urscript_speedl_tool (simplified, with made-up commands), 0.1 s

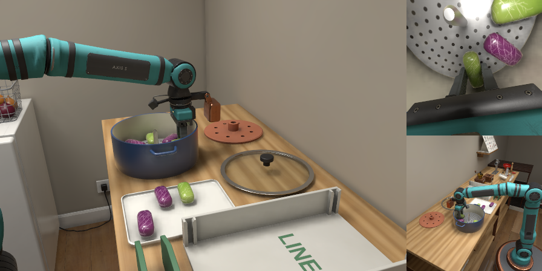R -79 468 1049, 0 100 0, -29 0 96, 30. Camera 1381, -1 39 92, 100 2 0

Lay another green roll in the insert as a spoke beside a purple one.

speedl(in_tool([0.000, 0.000, 0.005, 0.00, 0.00, 0.00]), a=5)
rq_move(188)
